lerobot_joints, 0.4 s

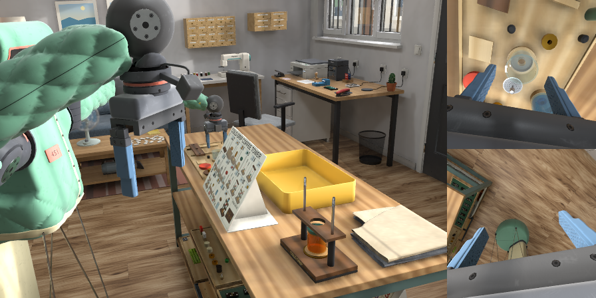R joints 147 81 -118 100 -76 116 -134, 587 -652 521, 0 0 -100, -43 -90 0, 110. L joints 83 89 -94 94 -91 78 -65, 608 779 96, 0 0 -100, 94 34 0, 76. Torso joints 647. Base. Camera 707 -1216 742, -3 95 -32, 100 2 -5
{"right_j1.pos": 146.9, "right_j2.pos": 80.9, "right_j3.pos": -118.4, "right_j4.pos": 100.0, "right_j5.pos": -76.4, "right_j6.pos": 115.9, "right_j7.pos": -134.2, "right_grip.pos": 100, "left_j1.pos": 82.7, "left_j2.pos": 89.5, "left_j3.pos": -94.2, "left_j4.pos": 94.2, "left_j5.pos": -91.1, "left_j6.pos": 78.2, "left_j7.pos": -65.2, "left_grip.pos": 69, "t1.pos": 646.6, "forward.pos": 0.0, "left.pos": 0.0, "turn_left.pos": 0.0}

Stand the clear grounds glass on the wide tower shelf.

{"right_j1.pos": 146.9, "right_j2.pos": 80.9, "right_j3.pos": -118.4, "right_j4.pos": 100.0, "right_j5.pos": -76.4, "right_j6.pos": 115.9, "right_j7.pos": -134.3, "right_grip.pos": 100, "left_j1.pos": 82.6, "left_j2.pos": 89.3, "left_j3.pos": -94.1, "left_j4.pos": 94.4, "left_j5.pos": -91.1, "left_j6.pos": 78.2, "left_j7.pos": -64.9, "left_grip.pos": 69, "t1.pos": 646.6, "forward.pos": 0.0, "left.pos": 0.0, "turn_left.pos": 0.0}
